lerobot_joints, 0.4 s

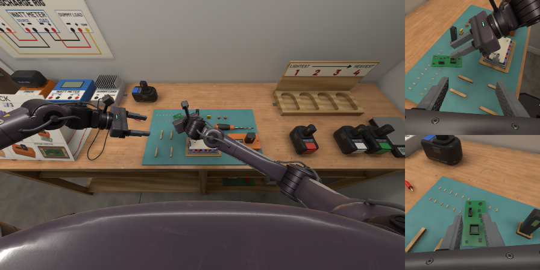R joints 31 14 -62 89 -2 -46 -137, 574 108 953, 69 41 -59, 51 -86 0, 30. L joints 75 83 -94 110 -33 28 -128, 472 234 1041, 27 -74 -61, -94 -34 0, 73. Torso joints 832. Base. Head 0 58. Camera 125 3 1529, 53 0 -85, 0 -100 0
{"right_j1.pos": 31.0, "right_j2.pos": 14.3, "right_j3.pos": -62.2, "right_j4.pos": 88.7, "right_j5.pos": -1.9, "right_j6.pos": -46.2, "right_j7.pos": -136.9, "right_grip.pos": 27, "left_j1.pos": 74.6, "left_j2.pos": 83.3, "left_j3.pos": -93.8, "left_j4.pos": 109.6, "left_j5.pos": -33.2, "left_j6.pos": 27.6, "left_j7.pos": -127.6, "left_grip.pos": 66, "t1.pos": 832.2, "forward.pos": 0.0, "left.pos": 0.0, "turn_left.pos": 0.0, "pan.pos": -0.2, "tilt.pos": 58.0}

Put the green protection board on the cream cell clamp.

{"right_j1.pos": 30.6, "right_j2.pos": 12.1, "right_j3.pos": -66.8, "right_j4.pos": 84.6, "right_j5.pos": 9.1, "right_j6.pos": -46.8, "right_j7.pos": -139.1, "right_grip.pos": 27, "left_j1.pos": 74.6, "left_j2.pos": 83.3, "left_j3.pos": -93.8, "left_j4.pos": 109.6, "left_j5.pos": -33.2, "left_j6.pos": 27.6, "left_j7.pos": -127.6, "left_grip.pos": 66, "t1.pos": 832.0, "forward.pos": 0.1, "left.pos": -0.1, "turn_left.pos": 0.0, "pan.pos": -0.3, "tilt.pos": 57.9}
